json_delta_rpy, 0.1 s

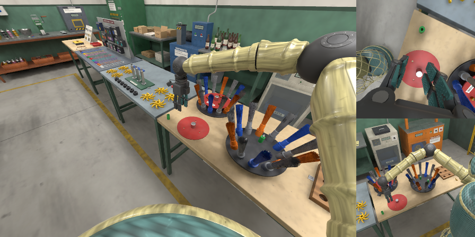R 745 186 168, -1 0 -100, 91 -42 -1, 45. Base. Camera 131 23 627, 72 21 -67, 28 -96 0

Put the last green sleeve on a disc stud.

{"arm": {"position": {"x": 6.3, "y": 19.2, "z": -13.8}, "rotation": {"roll": 0.0, "pitch": 0.0, "yaw": 3.1}}}
